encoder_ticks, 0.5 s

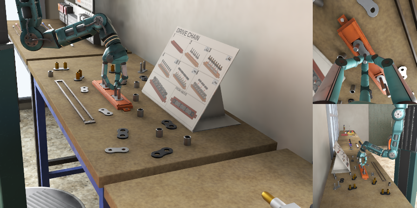R joints 56 -1 113 -26 -77 -148, 222 -322 56, -6 -6 -100, 3 100 -6, 5, tips 0 -12 152, 10 6 152, -8 5 151. Torso joints 743. Base. Camera -909 -1297 551, 77 53 -35, 58 -81 4
2691,2037,3333,1748,1175,363,5,0,-12,152,10,6,152,-8,5,151,743,0,0,2048

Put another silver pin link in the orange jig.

2690,2039,3336,1745,1169,364,7,0,-13,152,11,6,152,-9,5,151,743,0,0,2048
